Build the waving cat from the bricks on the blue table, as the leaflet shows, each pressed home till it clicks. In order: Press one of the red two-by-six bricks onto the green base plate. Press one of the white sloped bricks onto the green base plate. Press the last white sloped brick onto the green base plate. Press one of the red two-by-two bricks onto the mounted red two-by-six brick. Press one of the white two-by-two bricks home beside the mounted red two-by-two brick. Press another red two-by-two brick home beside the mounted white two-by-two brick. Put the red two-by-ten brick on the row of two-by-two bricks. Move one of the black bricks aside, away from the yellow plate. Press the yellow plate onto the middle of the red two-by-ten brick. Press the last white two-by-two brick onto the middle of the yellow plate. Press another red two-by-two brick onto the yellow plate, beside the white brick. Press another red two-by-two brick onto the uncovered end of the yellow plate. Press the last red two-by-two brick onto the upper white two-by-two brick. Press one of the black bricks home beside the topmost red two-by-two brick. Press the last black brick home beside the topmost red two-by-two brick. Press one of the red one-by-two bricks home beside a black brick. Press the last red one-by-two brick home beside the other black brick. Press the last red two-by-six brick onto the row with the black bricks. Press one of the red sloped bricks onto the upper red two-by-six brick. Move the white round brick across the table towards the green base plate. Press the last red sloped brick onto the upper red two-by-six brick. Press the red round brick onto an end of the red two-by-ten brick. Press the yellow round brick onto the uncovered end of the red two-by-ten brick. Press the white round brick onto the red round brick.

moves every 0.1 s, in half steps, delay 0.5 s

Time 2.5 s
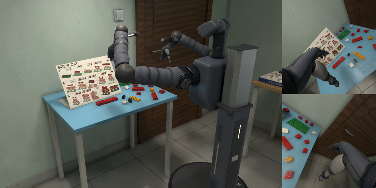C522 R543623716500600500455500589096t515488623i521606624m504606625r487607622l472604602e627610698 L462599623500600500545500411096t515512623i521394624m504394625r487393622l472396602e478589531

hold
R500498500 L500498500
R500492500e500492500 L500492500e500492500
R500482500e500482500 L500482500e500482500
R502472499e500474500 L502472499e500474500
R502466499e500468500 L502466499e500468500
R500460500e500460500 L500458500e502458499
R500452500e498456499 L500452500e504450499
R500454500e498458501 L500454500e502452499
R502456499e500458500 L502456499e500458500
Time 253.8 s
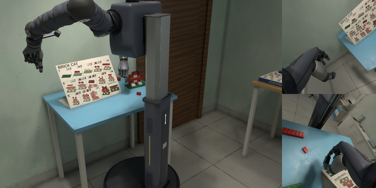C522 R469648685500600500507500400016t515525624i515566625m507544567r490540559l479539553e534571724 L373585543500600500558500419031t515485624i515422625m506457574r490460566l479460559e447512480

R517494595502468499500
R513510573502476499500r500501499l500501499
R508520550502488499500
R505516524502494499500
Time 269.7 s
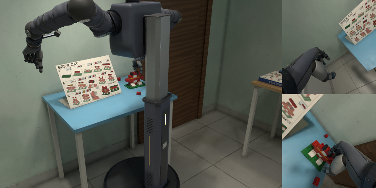C522 R490645715511599512427500568032t515515624i515578626m506544574r490540565l478539558e558545721 L373585543500600500558500419031t515485624i515422625m506457574r490460566l479460559e447513480

R505560424489474505500
R503556445493482504500
R503546468496490501500
R501528487
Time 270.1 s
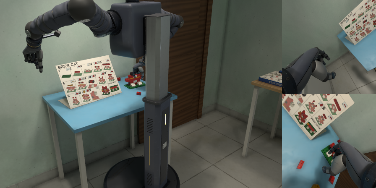C522 R491652693504600507414500551032t515515624i515579626m506544574r490540566l479539559e561552717 L373585543500600500558500419031t515485624i515422625m506457574r490460566l479460559e447513480

R499510498498498501500
hold
hold
hold
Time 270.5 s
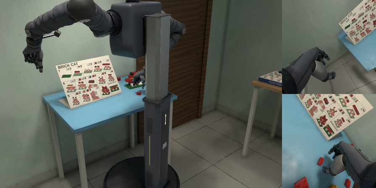C522 R492664679500600501407500536032t515515624i515579626m506544574r490540566l479539559e565565710 L373585543500600500558500419031t515485624i515422625m506457574r490460566l479460559e447513480

hold
R500512500t499505500i500494500
R500524500500502500500
R500528500t500505500i500494500
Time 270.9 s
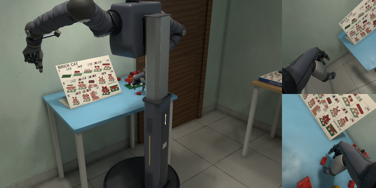C522 R492666678500600500406500534032t515515624i515579626m506544574r490540566l479539559e565568708 L373585543500600500558500419031t515485624i515422625m506457574r490460566l479460559e447513480

R500526500t500504500i500494500
R500522500t500504500i500494500
R500514500i500494500
R500506500t500504500i500494500
Rt500504500i500494500
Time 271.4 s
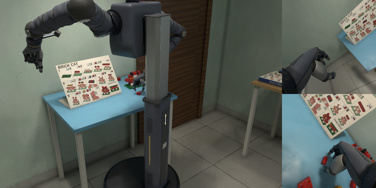C522 R491669678500600500406500535025t515518624i515574626m506544574r490540566l479539559e565570707 L373585543500600500558500419031t515485624i515422625m506457574r490460566l479460559e447513480

Rt501500500i500497499
R502496499t501504499i501493498
R502472499t501509498i502490497m500500497r500500497l500500498
R497444505500504500500t500513497i501489497
